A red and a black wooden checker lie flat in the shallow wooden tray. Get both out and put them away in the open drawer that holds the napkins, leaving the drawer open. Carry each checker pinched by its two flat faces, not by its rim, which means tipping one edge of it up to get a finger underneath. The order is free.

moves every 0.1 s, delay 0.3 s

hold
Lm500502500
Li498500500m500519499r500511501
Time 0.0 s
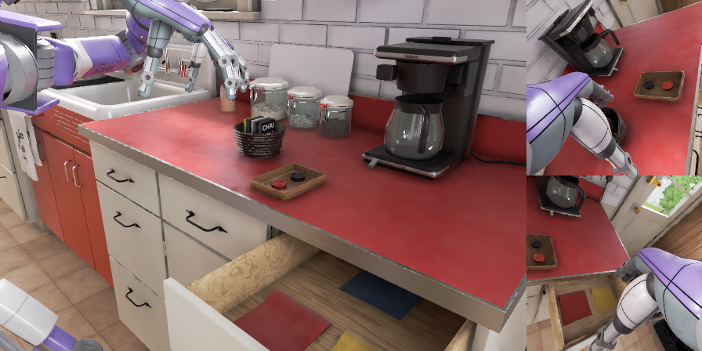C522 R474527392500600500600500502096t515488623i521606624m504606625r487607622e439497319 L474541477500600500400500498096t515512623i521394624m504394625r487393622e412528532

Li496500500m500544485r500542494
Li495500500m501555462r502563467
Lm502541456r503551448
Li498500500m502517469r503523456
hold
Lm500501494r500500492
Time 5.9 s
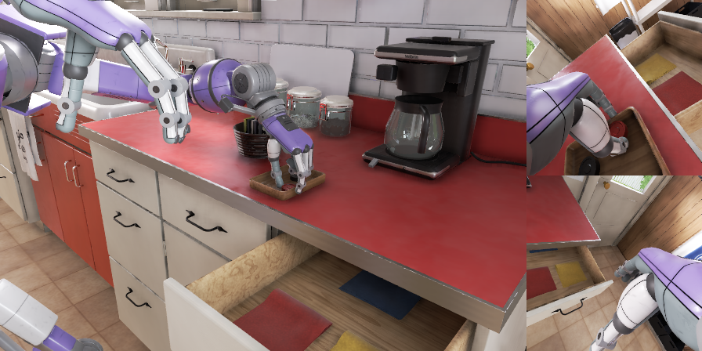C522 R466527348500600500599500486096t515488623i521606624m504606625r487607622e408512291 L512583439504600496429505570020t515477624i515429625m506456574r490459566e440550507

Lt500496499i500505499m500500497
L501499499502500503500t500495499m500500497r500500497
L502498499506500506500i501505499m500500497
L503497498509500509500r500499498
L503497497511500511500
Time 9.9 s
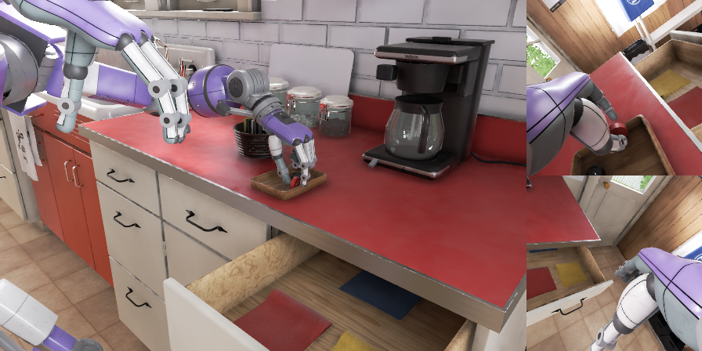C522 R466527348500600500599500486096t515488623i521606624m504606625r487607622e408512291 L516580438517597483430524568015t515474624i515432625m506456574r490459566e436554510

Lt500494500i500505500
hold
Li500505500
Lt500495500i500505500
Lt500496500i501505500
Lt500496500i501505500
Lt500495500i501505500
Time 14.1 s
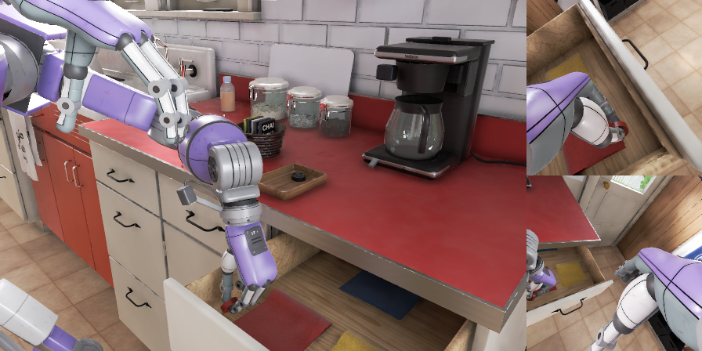C522 R466527348500600500599500486096t515488623i521606624m504606625r487607622e408512291 L487615384466592517437464568000t515464624i516444626m507456565r490458557e452560458

L500511500
L500507500
hold
hold
hold
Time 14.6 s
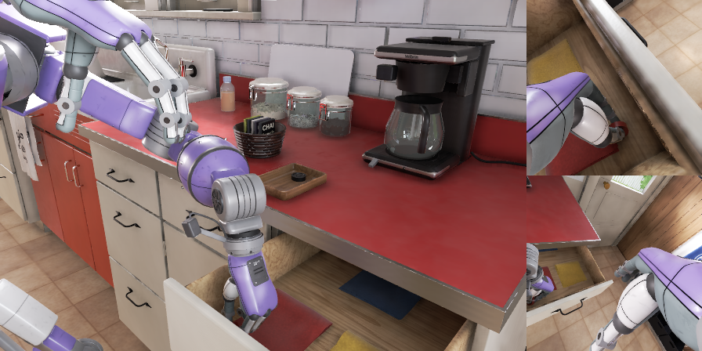C522 R466527348500600500599500486096t515488623i521606624m504606625r487607622e408512291 L487624384465592518437463568000t515464624i516444625m507456565r490458557e451562456

L501500500t500496499i501503499
L501500499t500501500i500501500
L502500498i500499500
L503500497t500502500i499498500
L504499496t500502500i500497500
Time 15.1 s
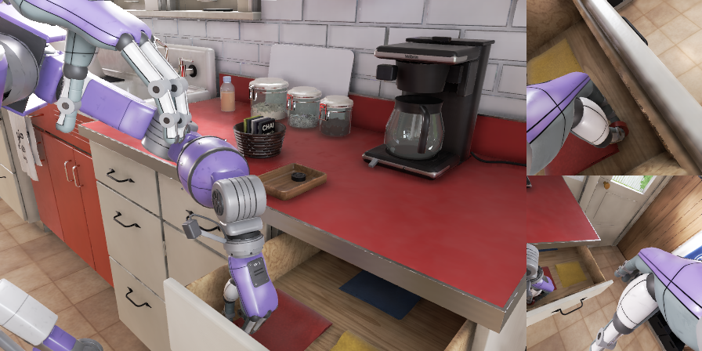C522 R466527348500600500599500486096t515488623i521606624m504606625r487607622e408512291 L487624384465592518437463568000t515464625i516443626m507456565r490458557e451562456

L504498495t500503500
L504497495t500507500i499492500m500501503r500501503
L503494497t500512500i499487500m500502504r500501505
L501486499499500499500t500512500i499487500m500500507r500501505
L499477501498500498500r500501505
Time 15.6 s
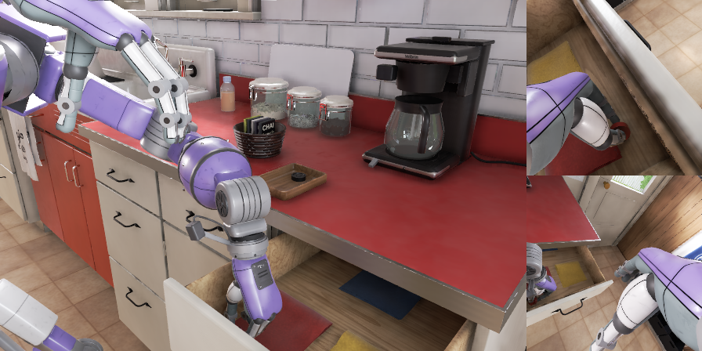C522 R466527348500600500599500486096t515488623i521606624m504606625r487607622e408512291 L489623382465592518437463568006t515469625i516439626m507456566r490458558e451561453

L498464502497500498500r500501504
L498454503497499497500m500500502
L497448503497499497500e509479517
L497448504497500497500m500500502
L498448506496500497500
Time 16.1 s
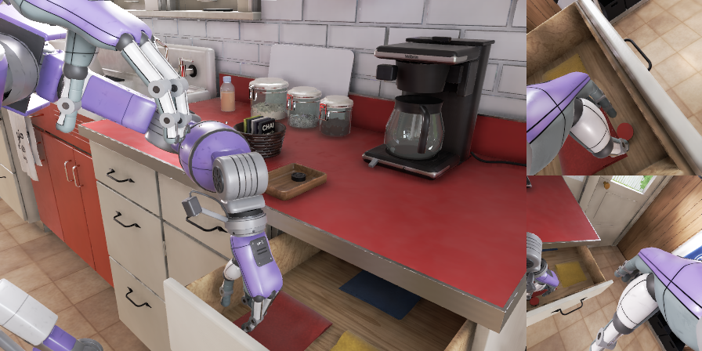C522 R466527348500600500599500486096t515488623i521606624m504606625r487607622e408512291 L489608382469594514435468569024t515481625i515426626m507456573r490460566e454557458

L500450510496499497500
L503453518496499496500
L508459528495499494500
L512471537494500492500
L516480544494500491500e491496546
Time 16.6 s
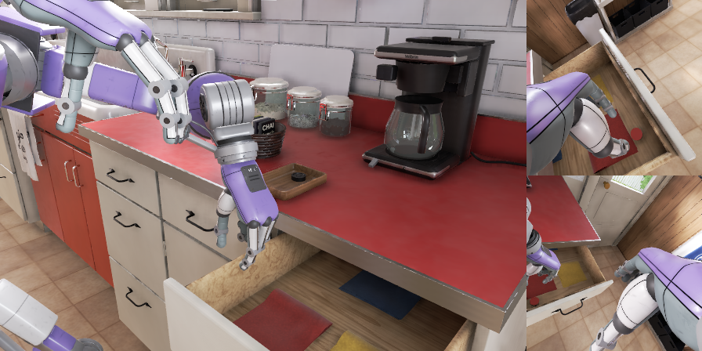C522 R466527348500600500599500486096t515488623i521606624m504606625r487607622e408512291 L489582387476597507432478570025t515481625i515426626m507456574r490460566e457547468

L518492547494500491500
L519498547495500492500
L520501548495500492500
L521502549495500492500
L520502549495500492500
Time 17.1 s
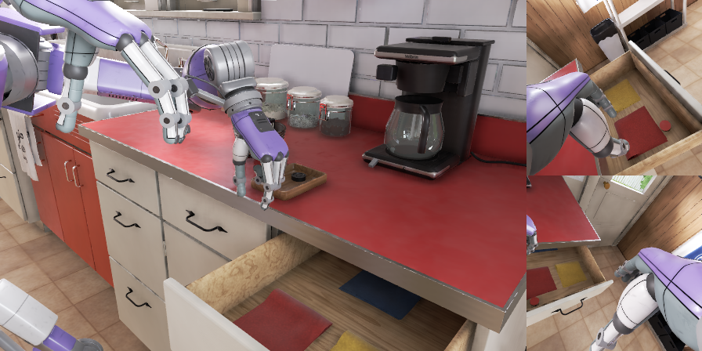C522 R466527348500600500599500486096t515488623i521606624m504606625r487607622e408512291 L498573409491600497430496571025t515481625i515426626m507456574r490460566e451546491

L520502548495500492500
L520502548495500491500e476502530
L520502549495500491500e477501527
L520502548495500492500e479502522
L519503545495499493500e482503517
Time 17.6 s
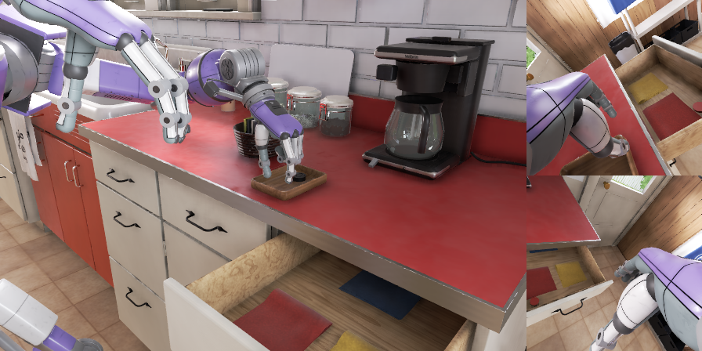C522 R466527348500600500599500486096t515488623i521606624m504606625r487607622e408512291 L509573434507599487430514571025t515481625i515426626m507456574r490460566e439549509

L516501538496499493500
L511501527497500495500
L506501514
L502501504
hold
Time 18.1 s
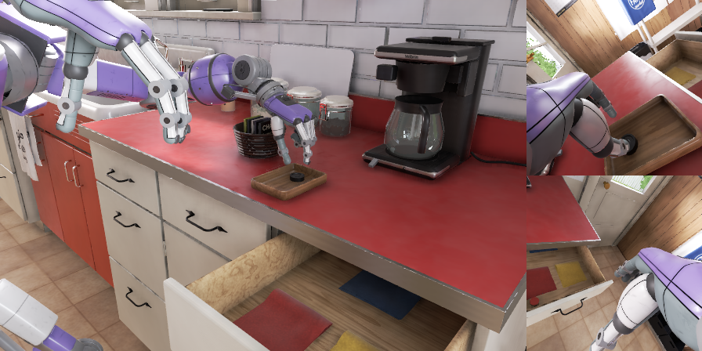C522 R466527348500600500599500486096t515488623i521606624m504606625r487607622e408512291 L518574457520596479433529568025t515481625i515426626m507456574r490460566e430551517

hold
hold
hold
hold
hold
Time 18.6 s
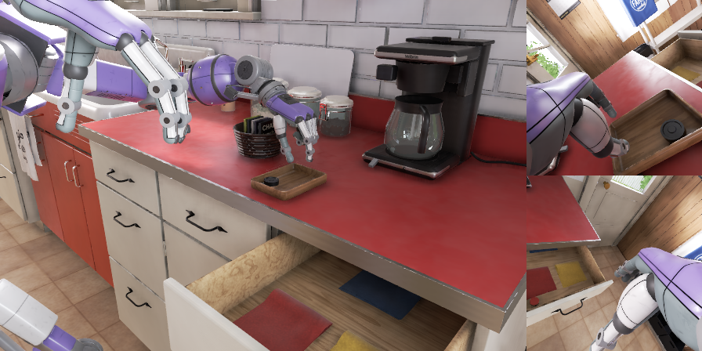C522 R466527348500600500599500486096t515488623i521606624m504606625r487607622e408512291 L518574457520596479433529568025t515481625i515426626m507456574r490460566e430551517

L489501488
L478502476499499499500
L473503470
L476504473
L485509483
L495514494
L499511500
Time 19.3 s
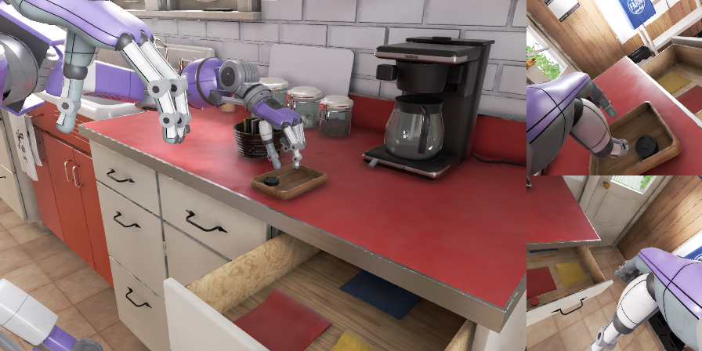C522 R466527348500600500599500486096t515488623i521606624m504606625r487607622e408512291 L509575446521595479433530568025t515481625i515426626m507456574r490460566e427552518

L501505500
L504503496
L507503493
L508503491
L509503492
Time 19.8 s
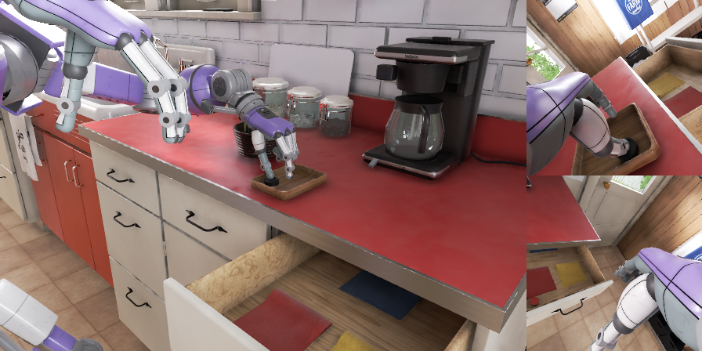C522 R465527348500600500599500486096t515488623i521606624m504606625r487607622e408512291 L508578444521595479433530568024t515480625i515426626m507456574r490460566e427554518

L509502491
L508502492
L505499496t500501500
L501495501
L495491508
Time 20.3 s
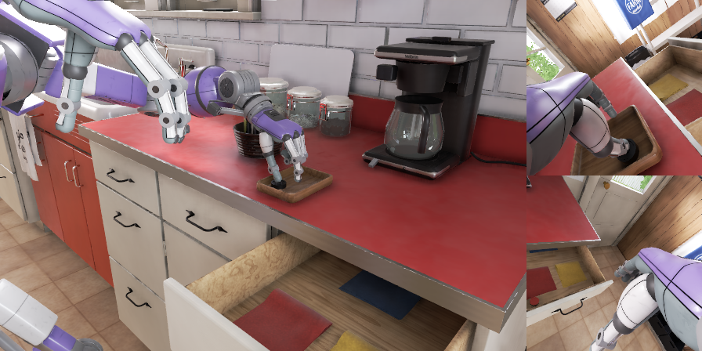C522 R466527348500600500599500486096t515488623i521606624m504606625r487607622e408512291 L512579439521596479433530568024t515480625i515426626m507456574r490460566e431555514

L490489514
L489492515
L492495513
L496498508
hold
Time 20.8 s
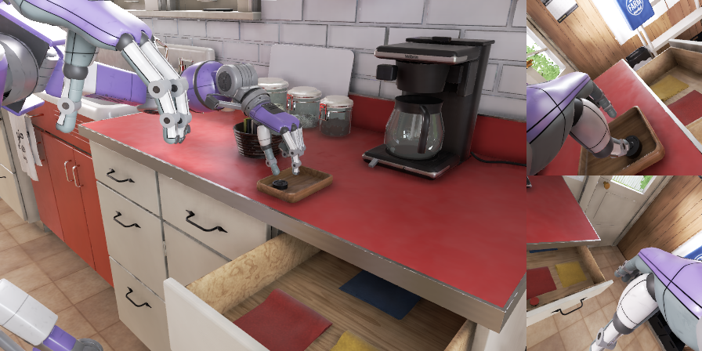C522 R466527348500600500599500486096t515488623i521606624m504606625r487607622e408512291 L509575444521595479433530568025t515481625i515426626m507456574r490460566e428553517

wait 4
L500500501
hold
hold
hold
L501505496501497500500
L502511492501496501500e504502496
L502513493500497501500
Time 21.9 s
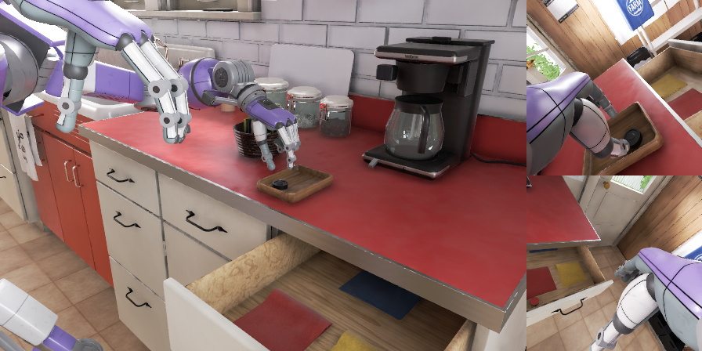C522 R466527348500600500599500486096t515488623i521606624m504606625r487607622e408512291 L508574446521595479433530568025t515481625i515426626m507456574r490460566e427553519

L502512497
L502509497
L504504496
L507502494
L509500493501500500500
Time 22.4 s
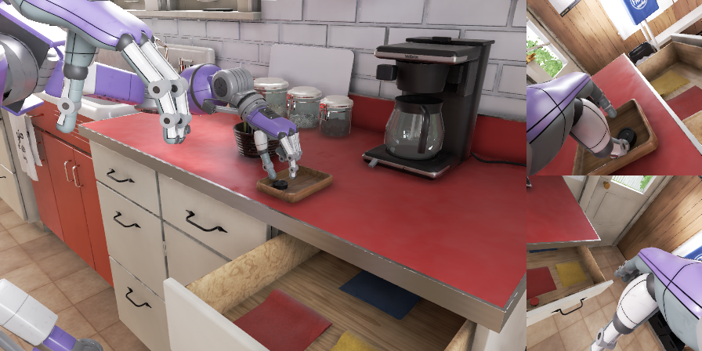C522 R466527348500600500599500486096t515488623i521606624m504606625r487607622e408512291 L509580444521596480430529565024t515480624i515426626m507456574r490460566e428554517

L509500491
L509500492
L509501491500500501500
L509500492501500501500
L507501492504500504500
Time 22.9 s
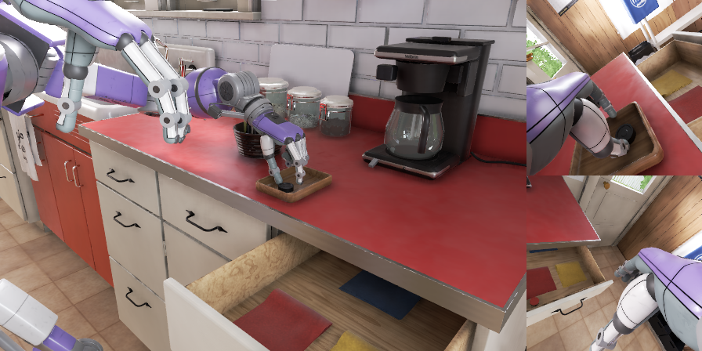C522 R466527348500600500599500486096t515488623i521606624m504606625r487607622e408512291 L514580440521596481430528565025t515481624i515426626m507456574r490460566e432555513

L506503494507500507500
L506504495510500510500
L504506497511500512500
L502504498508500508500
hold
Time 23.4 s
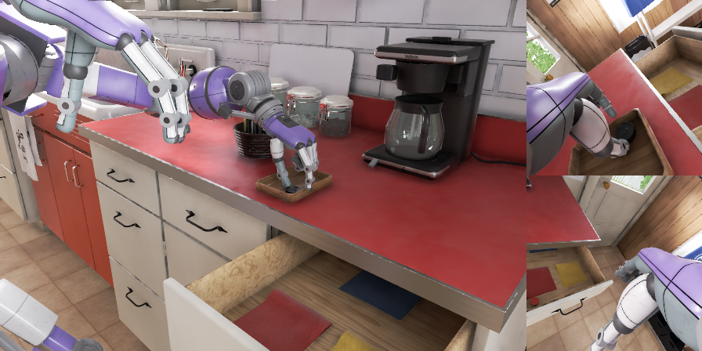C522 R466527348500600500599500486096t515488623i521606624m504606625r487607622e408512291 L517582436511599490428515567025t515481624i515426626m507456574r490460566e440553505

hold
hold
L497501499t500497500i500504500
L494501497t500495500i500506500
L495502497
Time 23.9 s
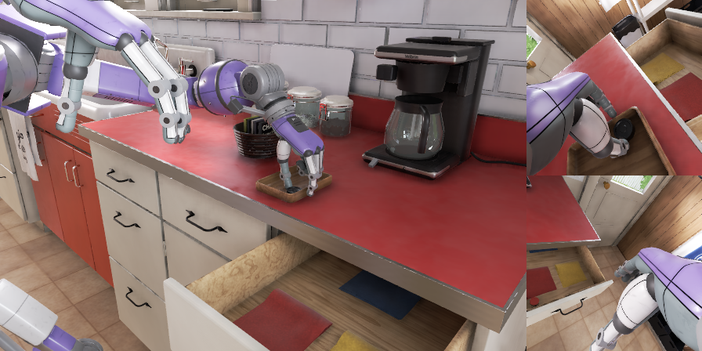C522 R466527348500600500599500486096t515488623i521606624m504606625r487607622e408512291 L517583436504600497427505568024t515480624i515426626m507456574r490460566e443551502

Lt501499500i500503499
L500502499499500499500t501497499i501506498m500500498r500500498
Lm500500497r500500497
L500502500t502495499m500500497
L500501500i500505500m500500497r500500497
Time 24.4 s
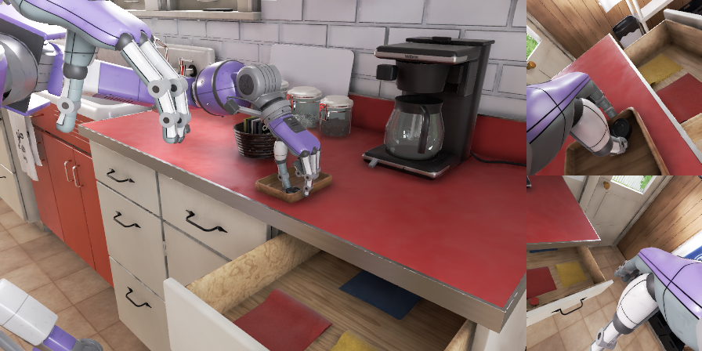C522 R466527348500600500599500486096t515488623i521606624m504606625r487607622e408512291 L516583436504600497427505568020t514478624i515430626m507456574r490460566e443551503

L501500499502500502500
L502499498505500506500t501496500m500500497r500499498
L503498498508500509500
L503497498511500511500
L503496497512500512500t500495499i501504499
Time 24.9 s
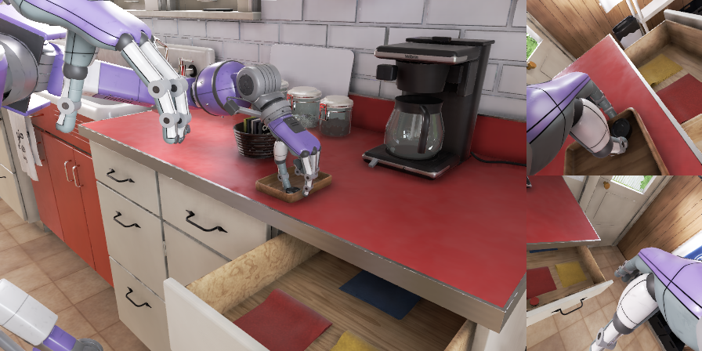C522 R466527348500600500599500486096t515488623i521606624m504606625r487607622e408512291 L516583435500600499427501568019t515478624i515431626m507456569r490459561e445550501

L503497497512500513500
L503497497510500510500
Lt499496499
hold
Li500504499
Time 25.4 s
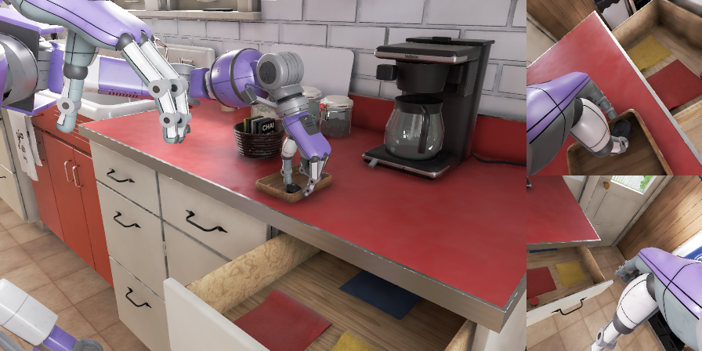C522 R466527348500600500599500486096t515488623i521606624m504606625r487607622e408512291 L517581435479596519430472565018t515477624i515432626m507456568r490459561e454542487

L500500500500500500500t500496500
hold
hold
hold
L500488501t500497500i500502500
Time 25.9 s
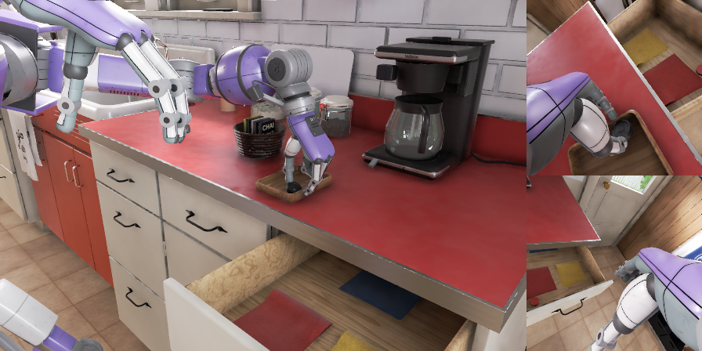C522 R466527348500600500599500486096t515488623i521606624m504606625r487607622e408512291 L517581435479596520430471565017t514477624i515432625m507456568r490459561e454541486

L499477502499500499500t500499500i500501500
L498481503495500495500t500502500i500498500
L497493504490500490500t500507500i500492500m500500502r500501503
L497499505488500488500m500500505r500501504
L497499504488501488500r500501504
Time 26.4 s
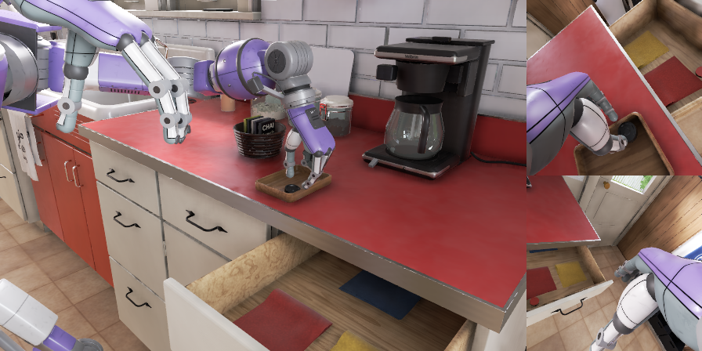C522 R466527348500600500599500486096t515488623i521606624m504606625r487607622e408512291 L517575435480596519429473565015t514475624i515433625m507456568r490459561e453539488

L497500503487501487500t501501500m499500504
L496501504487500487500r500500502
L496501505487500488500
L497501505488500488500
L498501504490500490500
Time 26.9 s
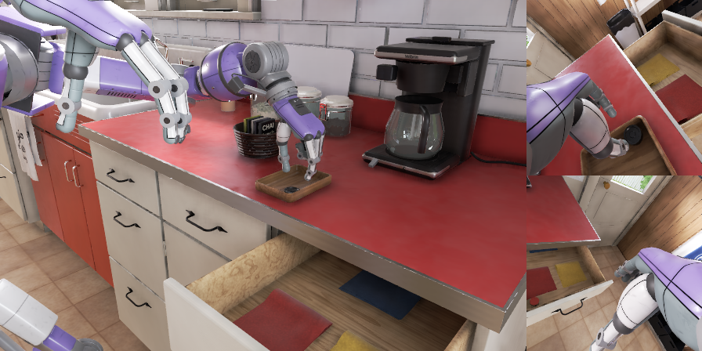C522 R466527348500600500599500486096t515488623i521606624m504606625r487607622e408512291 L516574436506600495427508568025t515481624i515426625m506457574r490460565e443549503

L498501503493500493500
L499501501496501496500
hold
L500500500500500500500
hold
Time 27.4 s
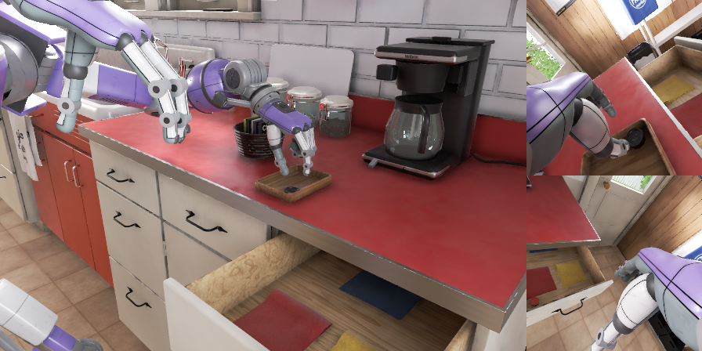C522 R466527348500600500599500486096t515488623i521606624m504606625r487607622e408512291 L515574438521596480431529566025t515481624i515426625m506457574r490460566e435555511

hold
L495505497
L492511494500499500500
L494514496
L498513498
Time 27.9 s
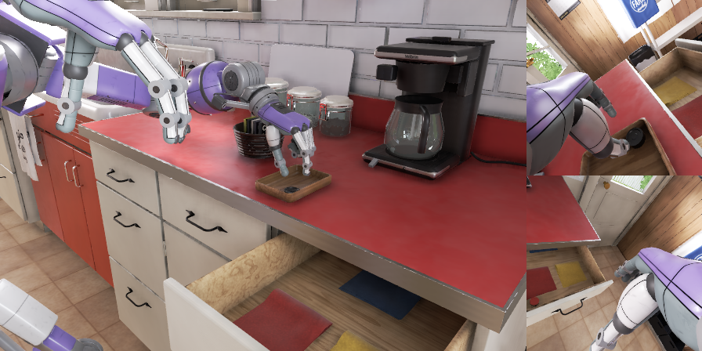C522 R466527348500600500599500486096t515488623i521606624m504606625r487607622e408512291 L515574438521596480431529566025t515481624i515426625m506457574r490460566e434555511

L502509497
L504505496500500501500
L504502497504500504500
L503503498508500508500e515488490
L502505498511500511500
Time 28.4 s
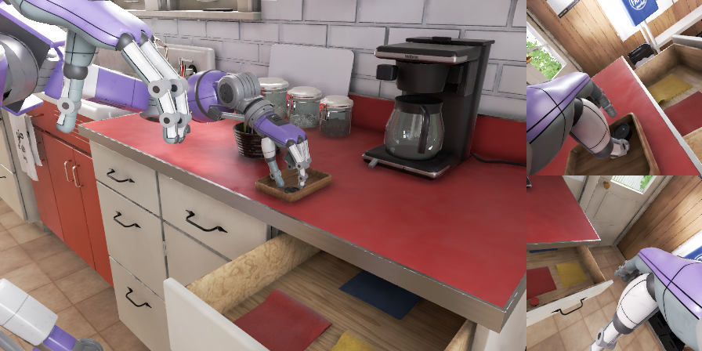C522 R466527348500600500599500486096t515488623i521606624m504606625r487607622e408512291 L513580435521596480430529565025t515481624i515426625m506457574r490460566e434558510

L503506498512500512500
L502504498508500508500
L501502499503500503500
hold
hold
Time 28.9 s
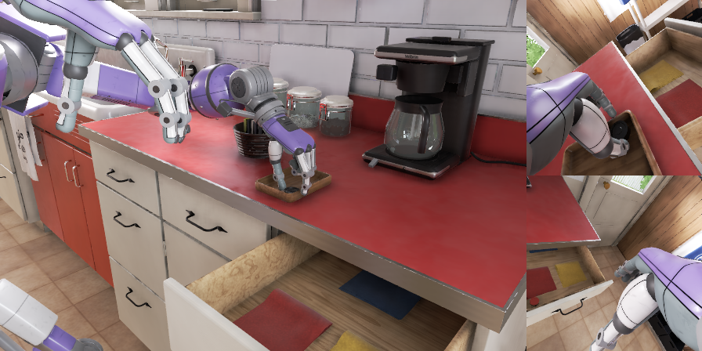C522 R466527348500600500599500486096t515488623i521606624m504606625r487607622e408511291 L514583435504600496427506568024t515481624i515426625m506457574r490460566e442552503

L499501500t500498500i500502500
L498501501t500496500i500504500
L498501501t500496500i500504500
L499501500499500499500t500496500i500504500
Lt500499500i500502500
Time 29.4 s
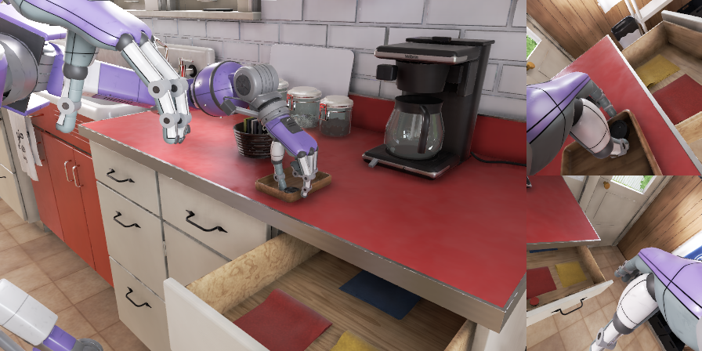C522 R466527348500600500599500486096t515488623i521606624m504606625r487607622e408511291 L514583435504600497427505568022t515479624i515427625m506457574r490460566e442552503

L500502500499500499500t500497499i500504499m500500498r500500498
L500501500t500496499i500505499m500500497r500500497
Lm500500497
L501500499502500503500m500500497r500500497
L502498499505500506500m500500497
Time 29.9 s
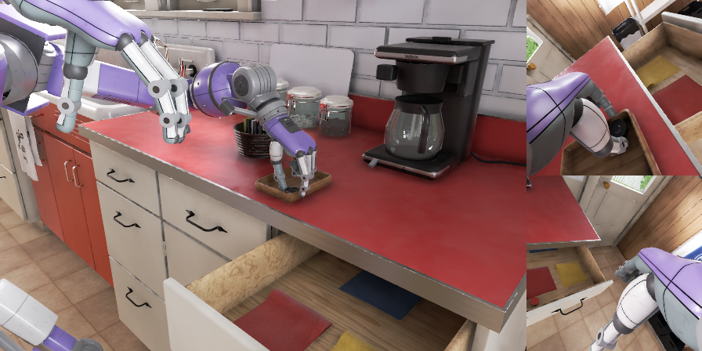C522 R466527348500600500599500486096t515488623i521606624m504606625r487607622e408512291 L514583435505600496427507568018t515476624i515428625m506457572r490460564e442552503

L503497498509500509500r500499498
L503497497511500511500
L503497496512500512500r500499499
L503496497512500513500
L504497497512500512500
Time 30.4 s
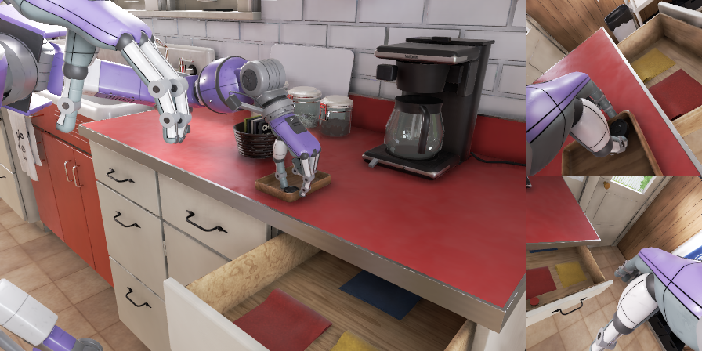C522 R466527348500600500599500486096t515488623i521606624m504606625r487607622e408511291 L514582435493599507427490568018t515476624i515429625m506457568r490459561e447548497

L504497496511500511500
L504496495505500505500
L505494495499500498500t500497500
L505493496493500492500i500502500
L505493496490500489500
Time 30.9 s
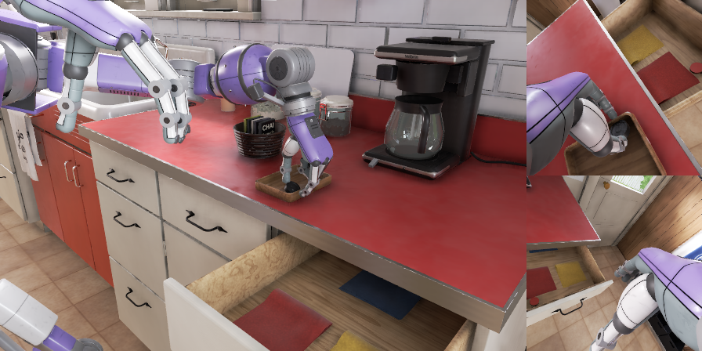C522 R466527348500600500599500486096t515488623i521606624m504606625r487607622e408511291 L515580433474593524432464564016t515475624i515431625m506457568r490459561e455540482

L505494496488500487500t500498500i500502500
L505495495487500487500i500503500
L503496497490500490500t500498500
L501498499495500495500t500503501i500499501m500500503r500501505
hold
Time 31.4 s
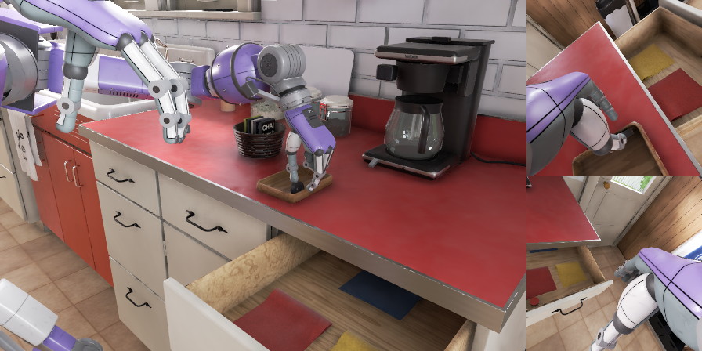C522 R466527348500600500599500486096t515488623i521606624m504606625r487607622e408512291 L519576430494600505427492568011t515472624i515434625m506457568r490459561e452545490

hold
L500500500t500501500m500500502r500500502
Lm500500502
Lm500500502
L500500500500500499500m500500502
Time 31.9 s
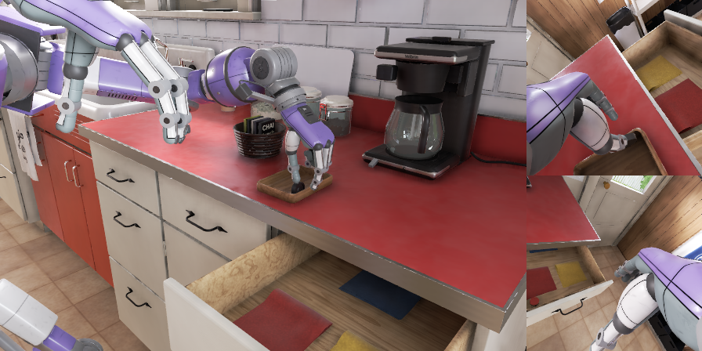C522 R466527348500600500599500486096t515488623i521606624m504606625r487607622e408512291 L519576430497600503427496568015t515474625i515432626m506457571r490460566e450546492

L501498499496500496500m500499502
L502496499492500492500
L501495501490500490500
L499495502491500491500
L496496504493500493500
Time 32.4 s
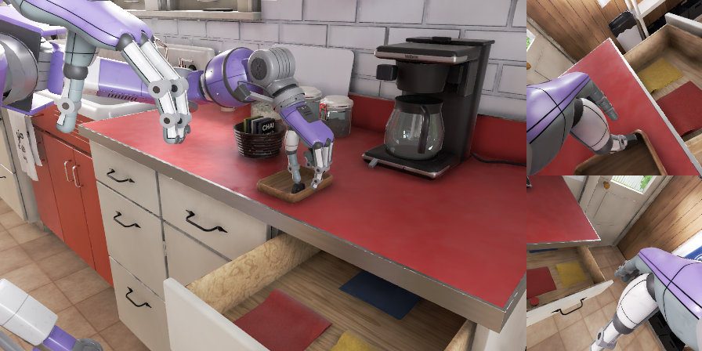C522 R466527348500600500599500486096t515488623i521606624m504606625r487607622e408512291 L520575429503600497427504568015t515474624i515432626m506457574r490460566e448548495

L493499507495500494500
L491504509496500496500
L491509508497500498500
L493514506498500499500
L497516503499500499500
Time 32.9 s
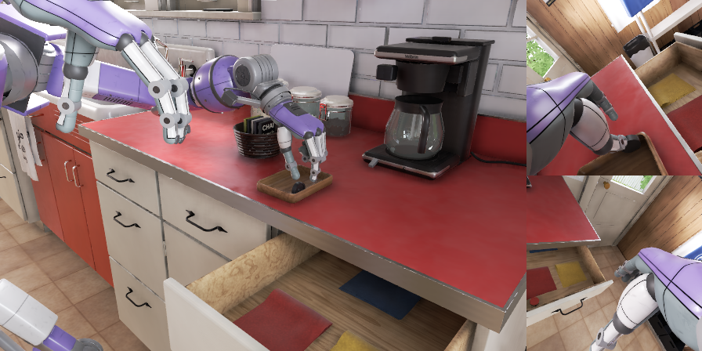C522 R466527348500600500599500486096t515488623i521606624m504606625r487607622e408512291 L518574431516598486429521567015t515474624i515432626m506456574r490460566e441553503

L498512501499500499500
hold
hold
hold
Lt500497500i499504500
